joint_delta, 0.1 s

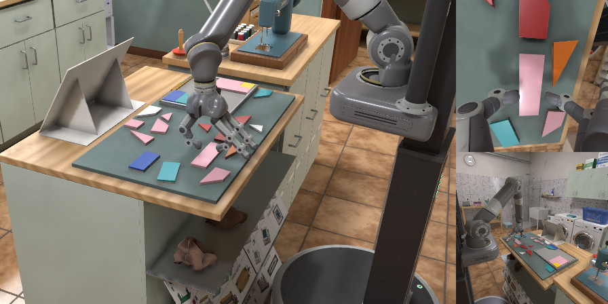R joints -17 41 28 108 -36 49 -142, 436 330 41, -10 -1 -100, -99 -13 10, 43, tips 0 -34 158, 30 125 157, 0 32 160, -30 125 157. Torso joints 780. Base. Camera -215 1496 756, 40 -78 -48, -88 -48 5

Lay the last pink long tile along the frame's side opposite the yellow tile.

R499508497498498494503500t500500500i500499501m500500501r500499501 B500500500
